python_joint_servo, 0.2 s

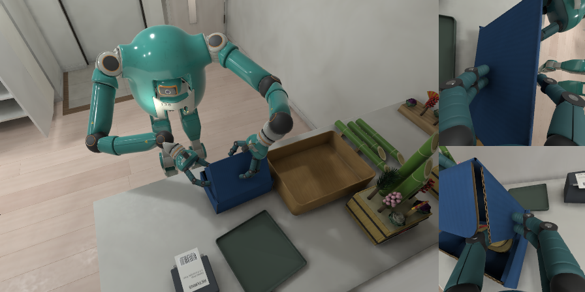R joints 62 36 -46 108 7 -48 152, 611 29 117, 80 52 -30, 48 -85 -20, 1, tips 0 -9 146, 12 8 146, -12 10 147. L joints 89 47 -39 62 -81 97 -132, 604 145 161, -11 -51 -85, -96 -18 23, 81, tips 0 51 145, 12 -46 147, -12 -49 146. Torso joints 427. Base. Camera 1093 -94 897, -61 21 -76, 31 95 1
right.servo_j([1.079, 0.621, -0.811, 1.889, 0.116, -0.836, 2.646])
right.gripper.move(0.001)
right.move_thumb(0.000, -0.009, 0.146)
right.move_index(0.012, 0.008, 0.146)
right.move_middle(-0.012, 0.010, 0.147)
left.servo_j([1.553, 0.829, -0.682, 1.086, -1.418, 1.687, -2.312])
left.gripper.move(0.081)
left.move_thumb(0.000, 0.051, 0.145)
left.move_index(0.012, -0.046, 0.147)
left.move_middle(-0.012, -0.049, 0.146)
torso.move(0.427)
base.move(0.000, 0.000, 0.000)

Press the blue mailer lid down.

right.servo_j([1.057, 0.602, -0.775, 1.887, 0.130, -0.834, 2.600])
right.gripper.move(0.004)
right.move_thumb(0.000, -0.011, 0.146)
right.move_index(0.012, 0.010, 0.146)
right.move_middle(-0.012, 0.012, 0.147)
left.servo_j([1.530, 0.844, -0.679, 1.139, -1.430, 1.659, -2.300])
left.gripper.move(0.079)
left.move_thumb(0.000, 0.050, 0.145)
left.move_middle(-0.012, -0.048, 0.146)
